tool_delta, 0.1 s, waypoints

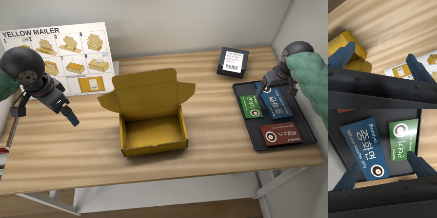R 388 736 519, -1 100 4, -99 -1 -17, 100. L -341 589 360, 0 100 0, -81 0 59, 110. Base. Camera 832, -4 85 53, 100 4 0

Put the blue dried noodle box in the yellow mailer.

R488463505501504500503 L500500500500500500500 B500500500
